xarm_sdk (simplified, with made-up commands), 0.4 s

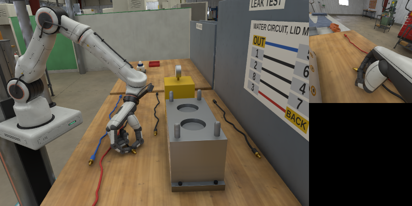R 639 -7 -3, 44 -21 -88, -43 -90 0, 0, tips 24 50 153, 26 80 155, 9 62 102, -14 58 91, -30 56 82. Base. Camera 1045 -530 464, -45 81 -38, 88 47 -6
arm.set_servo_cartesian([638.8, -6.7, -2.5, 179.7, -28.9, -25.2])
arm.set_gripper_position(0)
arm.move_thumb(24.5, 50.1, 153.0)
arm.move_index(26.0, 79.9, 155.5)
arm.move_middle(9.2, 61.8, 102.0)
arm.move_ring(-13.7, 57.5, 90.9)
arm.move_little(-30.2, 55.8, 82.0)
base.move(0.0, 0.0, 0.0)

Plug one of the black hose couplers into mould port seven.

arm.set_servo_cartesian([638.8, -6.9, -2.6, 179.7, -28.9, -25.1])
arm.move_thumb(26.1, 62.6, 148.8)
arm.move_index(28.0, 66.9, 149.6)
arm.move_middle(9.3, 61.8, 95.3)
arm.move_ring(-14.6, 57.2, 84.7)
arm.move_little(-28.7, 56.6, 76.9)
base.move(0.1, 0.1, 0.0)
